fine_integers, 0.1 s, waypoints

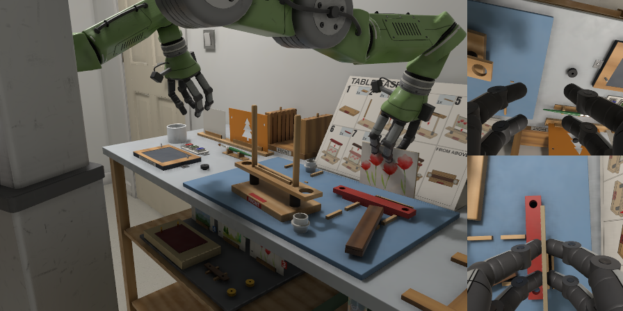R 512 -363 138, 13 30 -95, 92 -39 0, 0, tips 18 -8 146, 18 7 146, -18 7 146, -18 -8 146. L 465 107 211, 33 -8 -94, 23 97 0, 36, tips 19 26 147, 18 -26 147, -18 -26 146, -18 26 147. Base. Camera -356 -483 381, 83 48 -29, 50 -87 -2
51231,-36320,13764,-24433,-16274,-4081,0,1847,-790,14580,1842,657,14597,-1842,680,14612,-1842,-775,14625,46477,10713,21141,3181,27784,-608,3607,1860,2581,14669,1842,-2626,14681,-1842,-2610,14640,-1842,2606,14651,0,0,0

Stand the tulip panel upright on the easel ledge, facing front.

49771,-25195,17369,-25280,-16108,-3058,32,1847,438,13959,1842,-1090,13660,-1842,-1080,13740,-1842,1020,13742,46424,10843,21084,3178,27775,-629,3571,1859,2607,14672,1842,-2628,14700,-1842,-2684,14667,-1842,2682,14679,-27,3,-2
